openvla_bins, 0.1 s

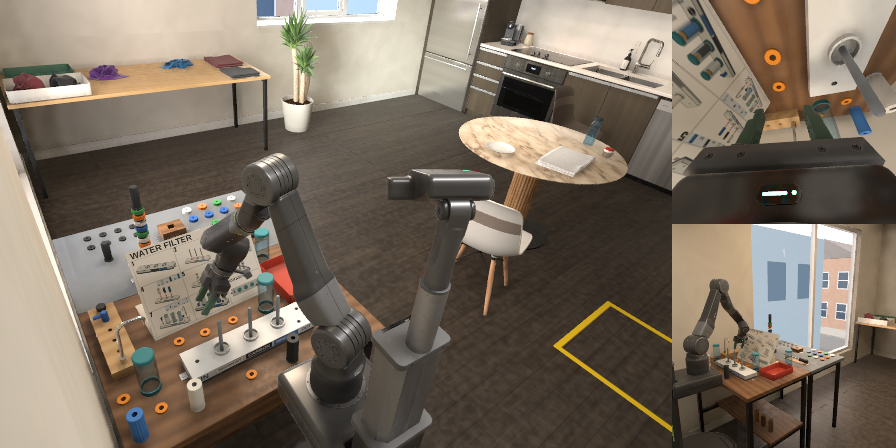R -418 252 1347, -51 82 25, 49 52 -71, 56. Base. Camera 1141, 8 -83 -56

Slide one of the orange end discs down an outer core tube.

125 141 139 128 128 128 129 128 128 128
